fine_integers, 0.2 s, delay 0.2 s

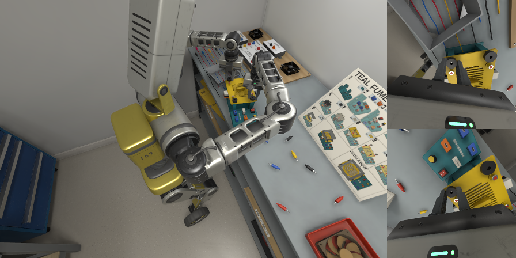R 491 24 955, 0 0 -100, -67 74 0, 24. L 475 200 956, 0 0 -100, 67 -74 0, 23. Base. Camera -1 -421 1640, 18 53 -83, 88 -47 -10
49139,2358,95493,-11263,29327,8,2447,47489,20010,95579,-29322,-11276,-31,2316,0,0,0

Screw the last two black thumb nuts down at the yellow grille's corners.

49144,2352,95490,-6987,30631,8,3947,47492,20006,95575,-30661,-6871,-29,3816,-1,3,2
